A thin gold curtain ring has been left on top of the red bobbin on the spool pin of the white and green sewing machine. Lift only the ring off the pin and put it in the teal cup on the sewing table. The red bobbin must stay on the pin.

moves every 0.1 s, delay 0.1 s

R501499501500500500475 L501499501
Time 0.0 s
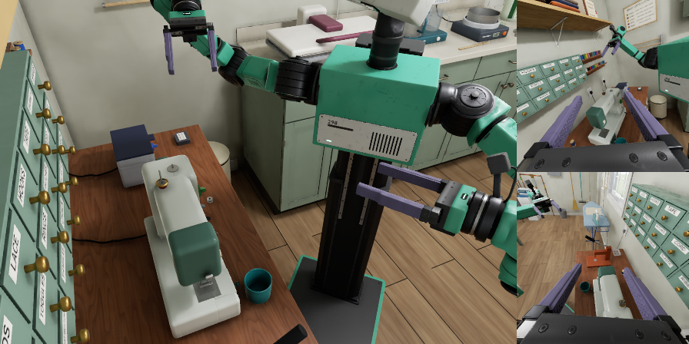C539 R465587441514550414401500484080e485618518 L544599367420507560560518578080e643620376

R500503500501502500500
R498509499502504499500
R496515498503507498500
R494519497504510498500
R492522497506514497500
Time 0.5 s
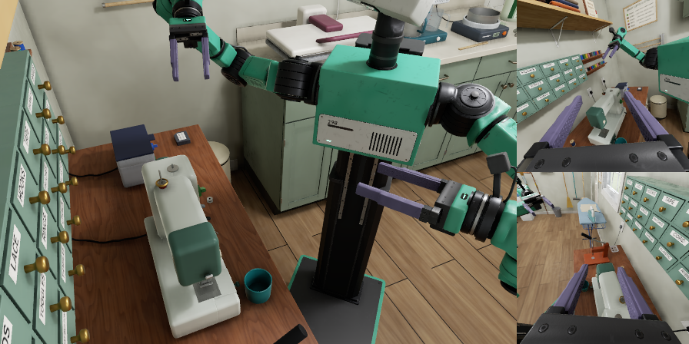C539 R463593440506553415400502494055e489620520 L544599367420507560560517578080e643620376

R491522497507516497500
R492522498507516496500
R493521498507516496500
R493520499507516496500
R493518499507516497500e505495504
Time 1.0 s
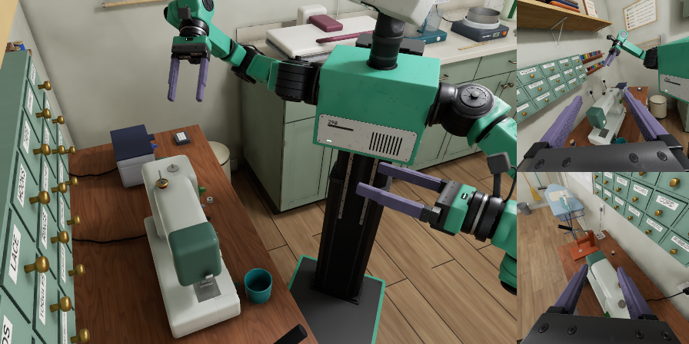C539 R458605438487564424403509524055e495619524 L544599367420507560560517578080e643620376

R493518499507516497500
R493518499507516496500
R493518500507516496500
R494517500507516497500
R495518500507516497500
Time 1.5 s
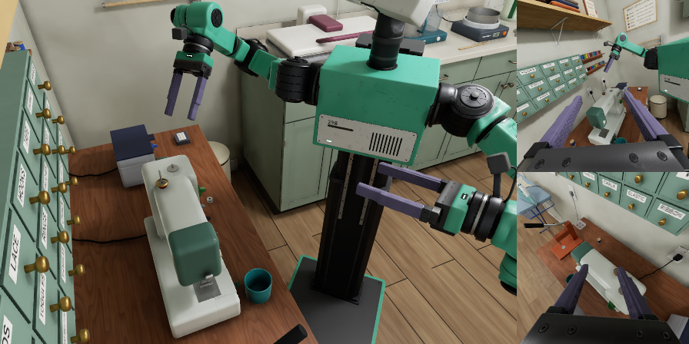C539 R454616437470575442417510555055e497613526 L544599367420507560560517578080e643620376

R494518500507516496500
R494518500507516496500
R494518500507516497500e488485494
R494519500507516497500e486486492
R494520500507516496500e483486489
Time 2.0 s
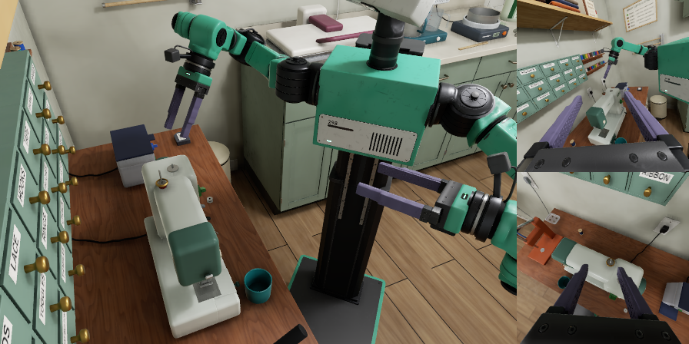C539 R450625437462584460436507576055e492605524 L544599367420507560560517578080e643620376

R494522499507516496500
R493523499507516497500
R493524499506514497500
R494523498505510498500
R495519498503506499500
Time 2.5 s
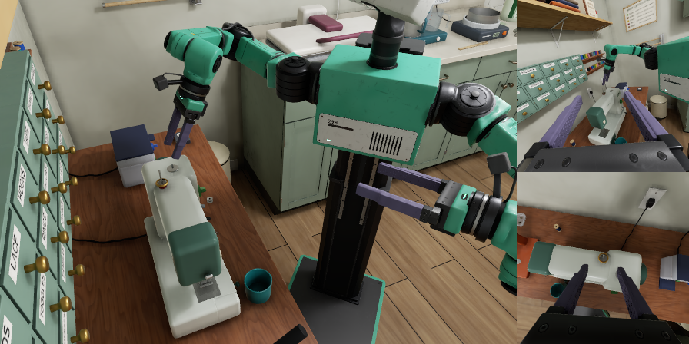C539 R446639435460590482459500591055e483599517 L544599367420507560560517578080e643620376

R496513499
R498507500
R500503501
R500501501
hold
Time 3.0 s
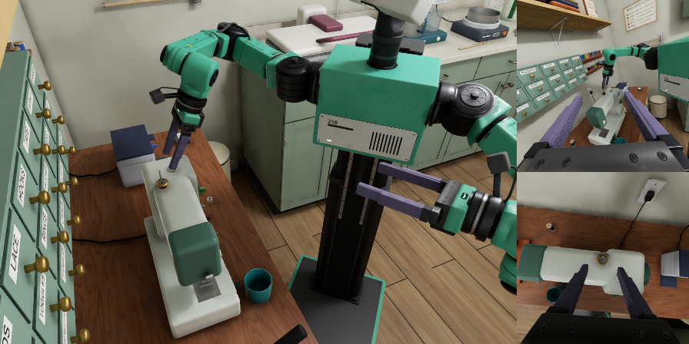C539 R444643435460590483460500592055e482598516 L545599367420507560560517578080e643620377

R501500500
hold
hold
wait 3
R501498502
hold
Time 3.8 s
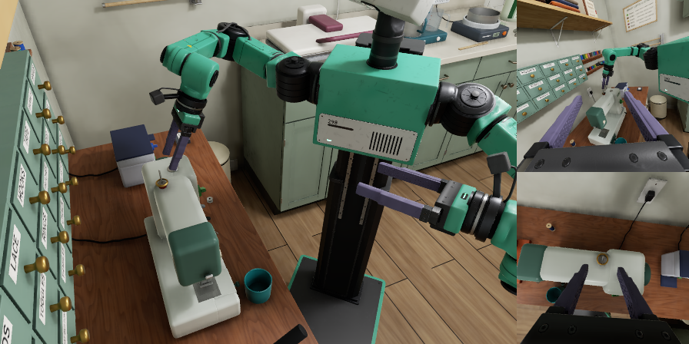C539 R445643435460590483460500592055e482598516 L544599367420507560560517578080e643620376

hold
R501500501
R498506499
R495513497
R491520496
R489524495
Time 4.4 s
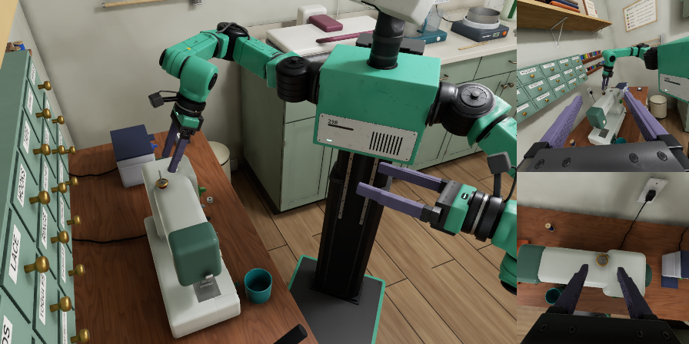C539 R443647434460590483460500592055e481598515 L545599367420507560560517578080e643620376

R490523496
R492519497
R495514498
R497509499
R499504500
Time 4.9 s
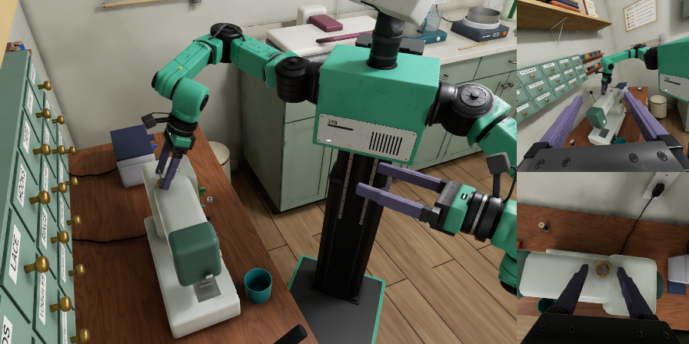C539 R438658432460590483460500592055e478598512 L544599367420507560560517578080e643620377

hold
hold
hold
R501499501500500500471
hold
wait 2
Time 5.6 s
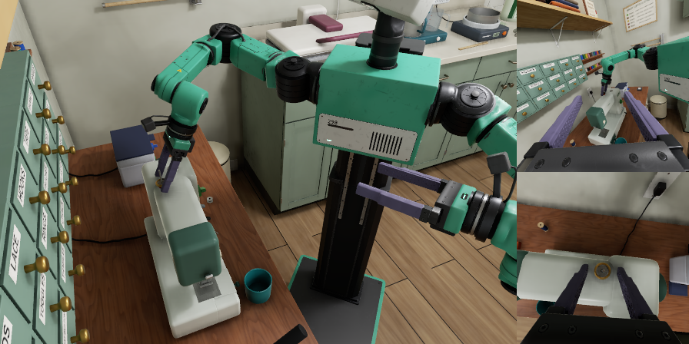C539 R438658432460590483460500592037e478598512 L544599367420507560560517578080e643620377

hold
hold
R501497501500500500494e499504499
R501493501
R501489500
R500486501
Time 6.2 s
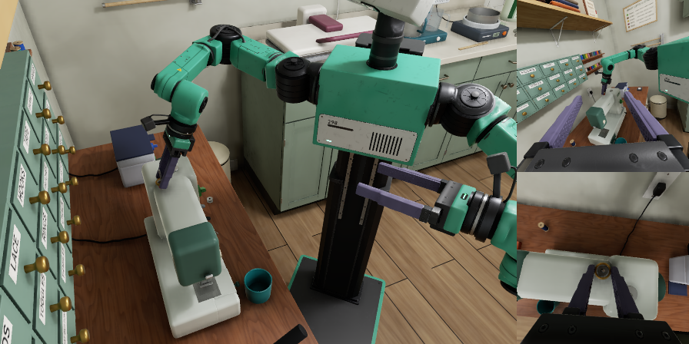C539 R438657432460590483460500592031e478599513 L544599367420507560560517578080e643620376

R500487501
R501491501
R501495500
hold
R501499501
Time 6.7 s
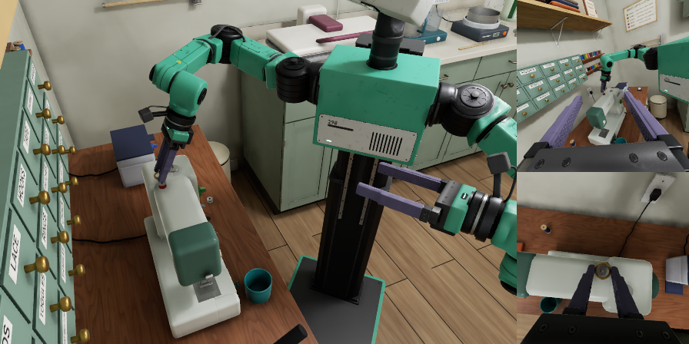C539 R438652432460590483460500592031e478599512 L544599367420507560560517578080e643620376

R501499501
hold
R501496501
R501491501
R502485501
R503479500500499500500
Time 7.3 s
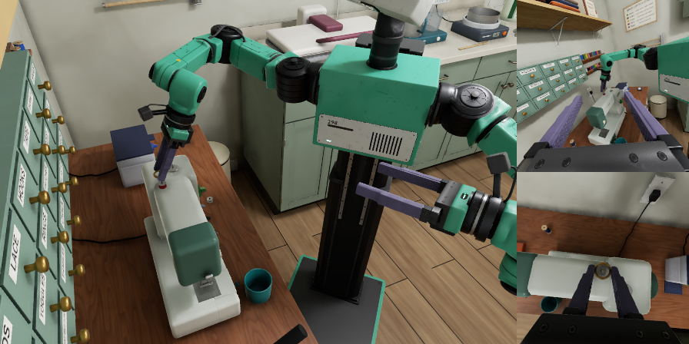C539 R438650432460590483460500592031e478599513 L544599367420507560560517578080e643620376

R509477498500498500500
R520478495501496499500
R531486491501494499500
R541496488501492499500e493504492
R546507486502489498500
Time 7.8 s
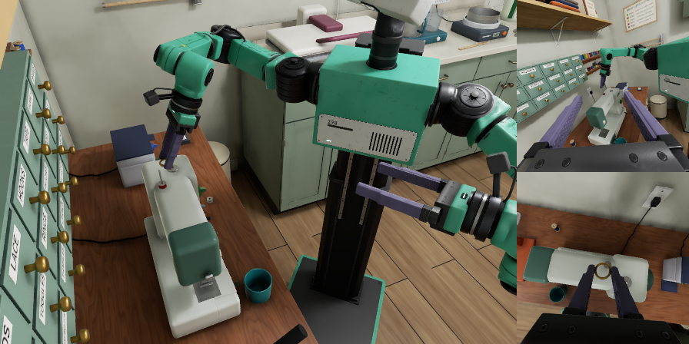C539 R450640428462590480452499588031e476599511 L544599367420507560560517578080e643620376

R547516486502488498500
R546523486502487497500
R545527487502486497500
R544529487502485497500
R542531487502485497500
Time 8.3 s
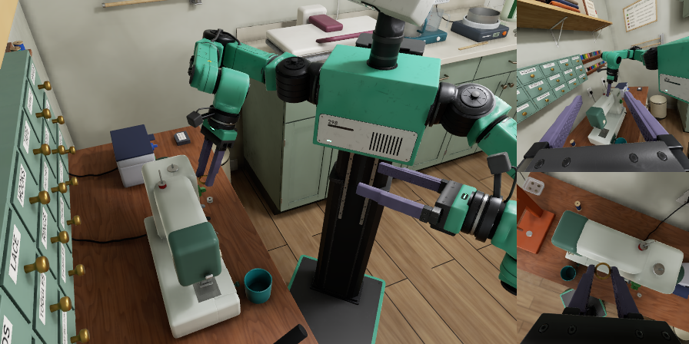C539 R472651421470592476434498575031e471600503 L544599367420507560560517578080e643620376

R539533487502485497500
R536536486502485498500
R532538485502485498500
R527541484502486497500
R522544484501487497500
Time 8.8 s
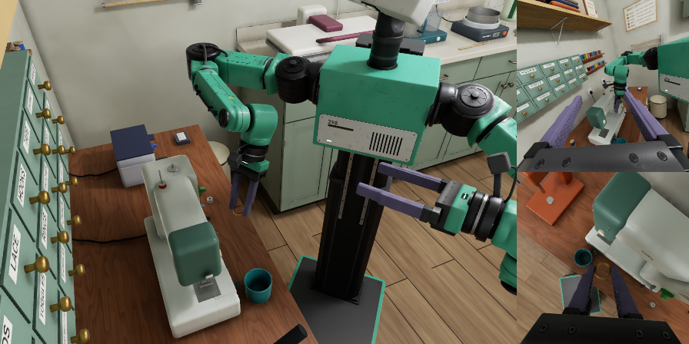C539 R491671412481595474416498554031e463607486 L545599367420507560560517578080e643620377

R518545485501488498500
R514545486501489499500
R511546487501490499500
R509542489500492499500e501517480
R506536493500495499500e502513483
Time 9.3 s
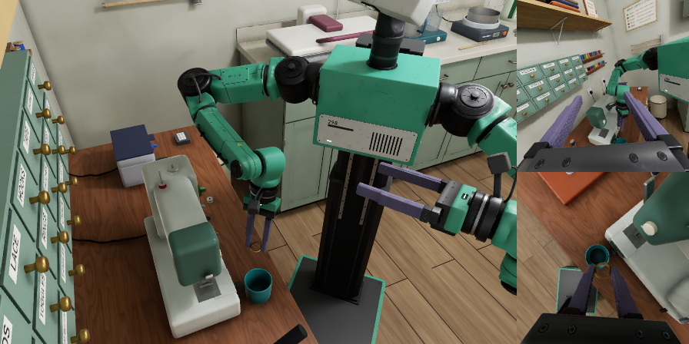C539 R499696404490596474407499536031e462618472 L545599367420507560560517578080e643620377

R503526495
R501517499
R500509500
R500504501
R500502501
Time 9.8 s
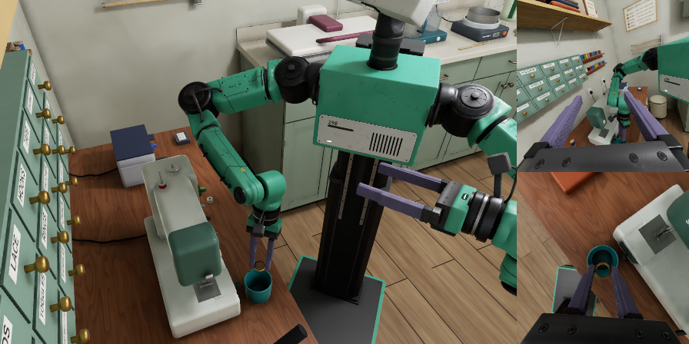C539 R500707402491596474406500533031e463622469 L545599367420507560560517578080e643620377

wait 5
R500500500
hold
hold
hold
R500507499
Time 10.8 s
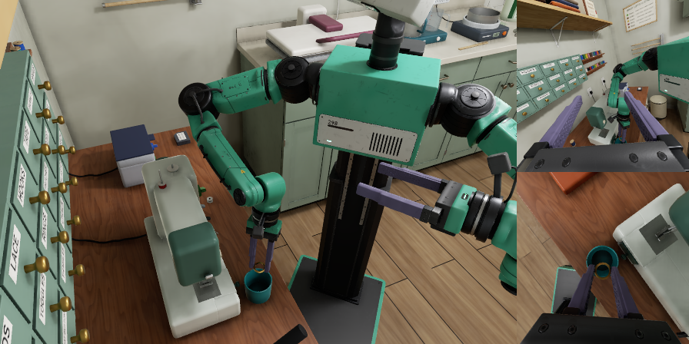C539 R500708402491596474406500533031e463622468 L545599367420507560560517578080e643620376

R499516497
R499521495
R498523494
R498521495
R499517496
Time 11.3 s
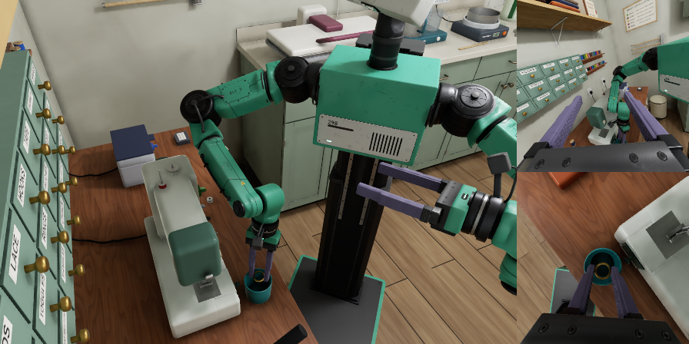C539 R499718399491596474406500533031e464627464 L545599367420507560560517578080e643620376

R500513498
R499509498
hold
hold
R501499501
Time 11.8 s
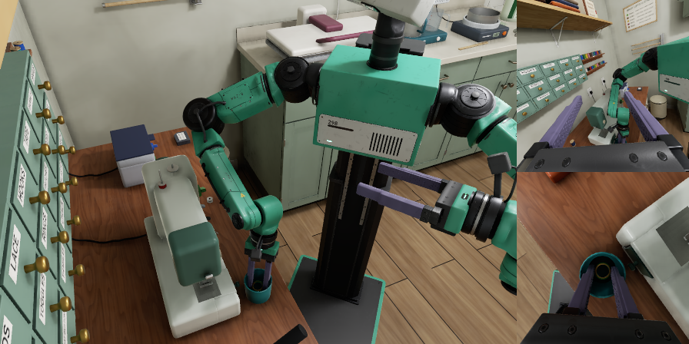C539 R499723398491596474406500533031e465629463 L545599367420507560560517578080e643620377

hold
R501500501500499500510
R500500501500500500504
R500498501500500500500
R501494502
R501489503
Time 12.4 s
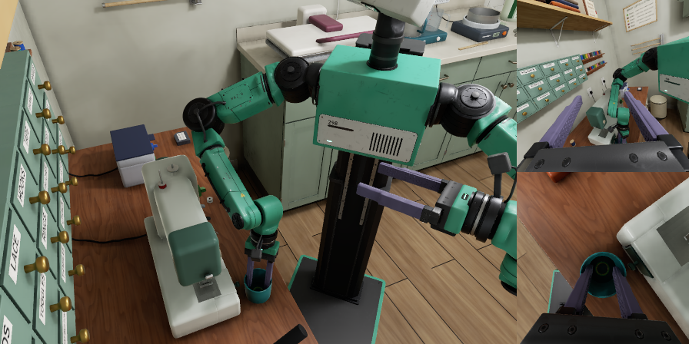C539 R499721398491596474405500532035e465629463 L545599367420507560560517578080e643620377

R501484505
R502479507
R503476507
R503476507
R502480506
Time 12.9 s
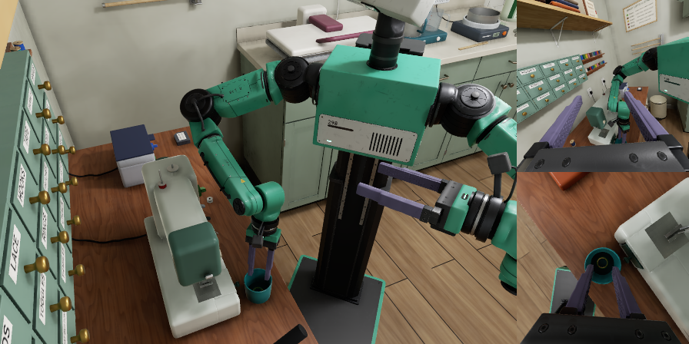C539 R500711401491596474405500532035e463624467 L545599367420507560560517578080e643620377

R501486504
R500493503
hold
hold
hold
R501492502498500500540
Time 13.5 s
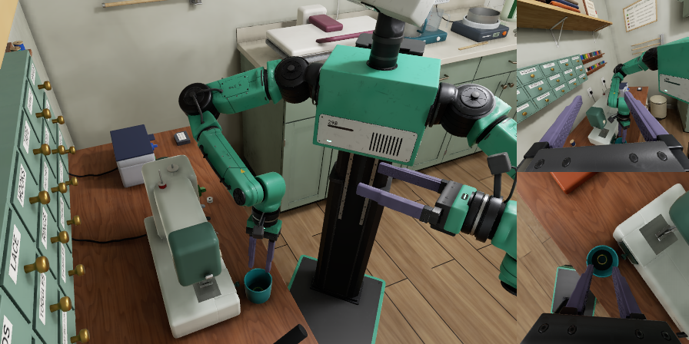C539 R500708402491596474405500533035e463622469 L545599367420507560560517578080e643620376

R502484503496500501540
R502474505494500502540
R502467507493500503536
R502467507492500503500
R502471506493500502500
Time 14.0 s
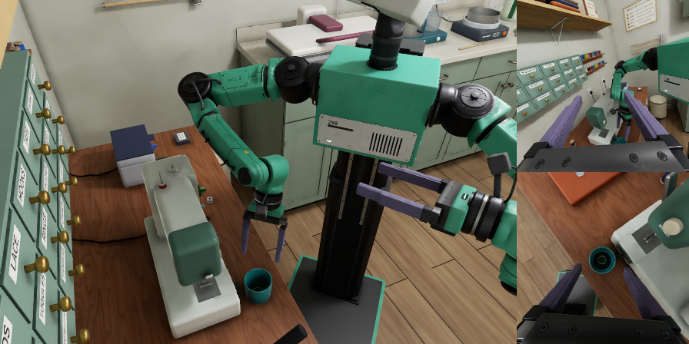C539 R501693405487592462405500532080e462616477 L545599367420507560560518578080e643620377

R502478504495500502500
R501485503497500501500
R501492501
hold
hold
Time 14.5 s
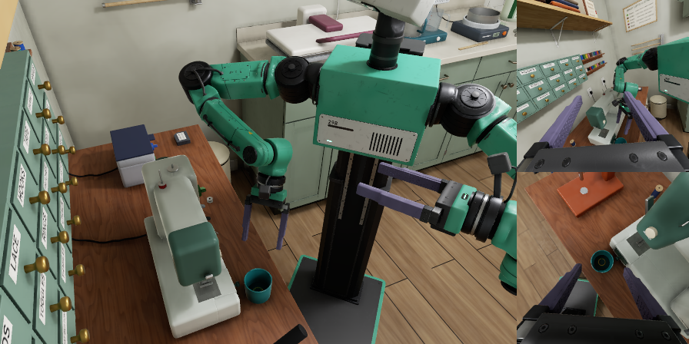C539 R502687405486590459405500532080e462613480 L545599367420507560560517578080e643620376

hold
hold
hold
hold
hold
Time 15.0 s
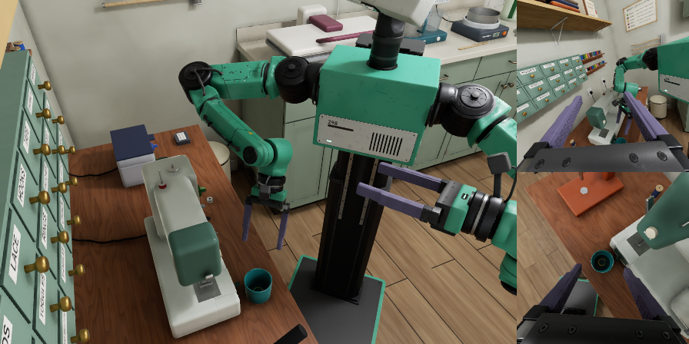C539 R502687405486590459405500532080e462613480 L545599367420507560560517578080e643620376

R500499501
hold
hold
hold
hold
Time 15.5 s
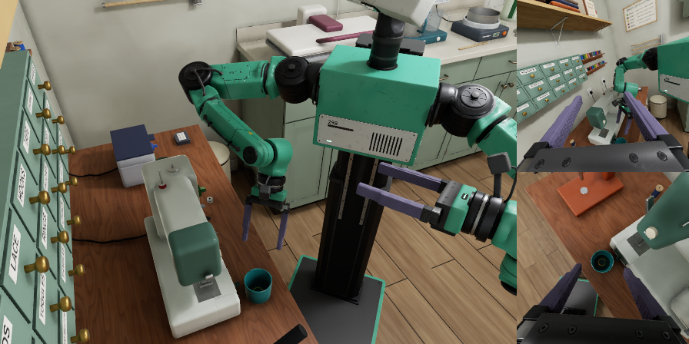C539 R502687405486590459405500532080e462613480 L545599367420507560560517578080e643620376

done
